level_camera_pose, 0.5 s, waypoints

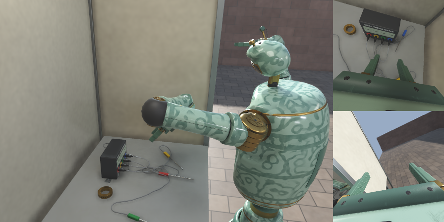R 416 247 1517, -99 7 9, 10 16 98, 110. L -40 577 1025, -61 79 8, 13 1 99, 50. Base. Camera 735, 1 41 91, 100 -3 0
R604562629401507509510516598110 L490644506439579508513501599050 B500500500

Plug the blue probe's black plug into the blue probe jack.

done
